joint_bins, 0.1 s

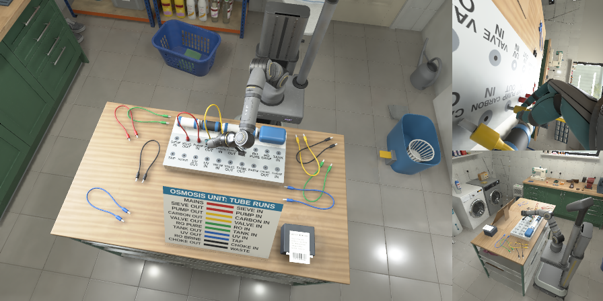R joints 34 36 30 79 -72 86 54, 467 -262 80, -60 -35 -72, 51 -86 0, 2, tips 13 28 105, 14 48 106, 6 38 53. Torso joints 466. Base. Camera 1065 -116 1191, -45 -5 -89, -16 99 2

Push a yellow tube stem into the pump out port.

127 127 128 125 129 130 125 0 128 128 128 128 128 128 128 128 128 128 128 128 128
